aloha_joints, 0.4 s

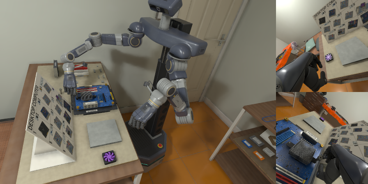R joints 38 80 -94 63 114 -59 -59, 577 -144 77, 0 0 -100, 27 96 0, 9, tips 18 30 106, 18 65 108, 6 44 74, -10 41 66, -22 39 60. L joints 72 45 -46 116 46 -102 4, 432 353 182, 0 0 -100, -100 0 0, 4, tips 18 -33 107, 18 -61 108, 6 -43 74, -10 -40 66, -21 -39 59. Torso joints 539. Base. Camera 835 772 797, -54 -61 -58, -80 58 14
[1.252, 0.780, -0.805, 2.024, 0.807, -1.773, 0.077, 0.04, 0.018, -0.033, 0.107, 0.018, -0.061, 0.108, 0.006, -0.043, 0.074, -0.010, -0.040, 0.066, -0.021, -0.039, 0.059, 0.661, 1.391, -1.647, 1.105, 1.993, -1.028, -1.037, 0.09, 0.018, 0.030, 0.106, 0.018, 0.065, 0.108, 0.006, 0.044, 0.074, -0.010, 0.041, 0.066, -0.022, 0.039, 0.060, 0.539, 0.000, 0.000, 0.000]

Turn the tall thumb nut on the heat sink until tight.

[1.257, 0.778, -0.804, 2.028, 0.810, -1.775, 0.075, 0.04, 0.018, -0.033, 0.107, 0.018, -0.060, 0.108, 0.006, -0.043, 0.074, -0.010, -0.040, 0.066, -0.020, -0.040, 0.058, 0.666, 1.406, -1.682, 1.206, 1.969, -0.965, -0.947, 0.09, 0.018, 0.030, 0.107, 0.018, 0.063, 0.108, 0.006, 0.043, 0.074, -0.010, 0.041, 0.066, -0.022, 0.039, 0.060, 0.539, 0.000, 0.000, 0.000]
